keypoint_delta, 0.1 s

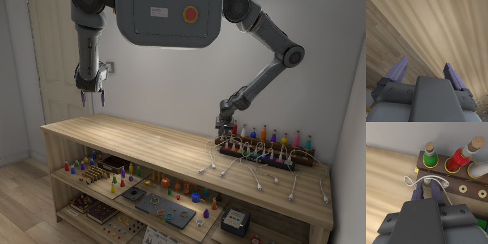R 239 409 1183, 6 86 51, 99 1 -13, 23. L -511 273 1263, 0 100 0, 98 0 21, 94. Base. Camera 479, 1 28 96, 100 -3 0

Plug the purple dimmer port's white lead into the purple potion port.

R515456491493516467493517466 L500500500 B500500500
